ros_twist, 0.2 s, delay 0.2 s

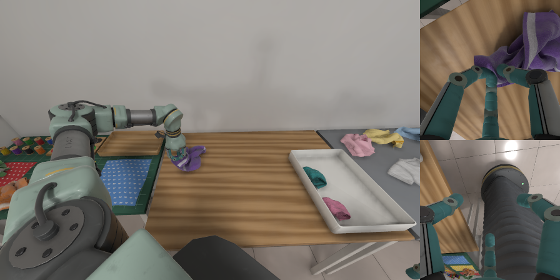R 377 -258 1000, -10 14 -98, -99 -6 10, 89, tips 0 -53 147, 46 26 146, -46 26 147. L 426 497 897, 3 4 -100, 70 71 5, 5, tips 0 20 146, 7 -3 146, -1 2 146. Base. Head 37 39. Camera 93 53 1442, 62 47 -63, 61 -80 0

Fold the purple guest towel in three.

right_twist: {linear: {x: 0.000, y: 0.000, z: 0.000}, angular: {x: 0.00, y: 0.00, z: 0.00}}
right_gripper: {position: 0.090}
right_thumb: {thumb_x: 0.000, thumb_y: 0.000, thumb_z: 0.000}
right_index: {index_x: 0.000, index_y: 0.000, index_z: 0.000}
right_middle: {middle_x: 0.000, middle_y: 0.000, middle_z: 0.000}
left_twist: {linear: {x: -0.001, y: -0.029, z: 0.116}, angular: {x: 0.03, y: -0.07, z: 0.00}}
left_gripper: {position: 0.014}
left_thumb: {thumb_x: 0.000, thumb_y: 0.000, thumb_z: 0.000}
left_index: {index_x: 0.000, index_y: 0.000, index_z: 0.000}
left_middle: {middle_x: 0.000, middle_y: 0.000, middle_z: 0.000}
cmd_vel: {linear: {x: 0.000, y: 0.000}, angular: {z: 0.00}}
head: {pan: 0.00, tilt: 0.00}
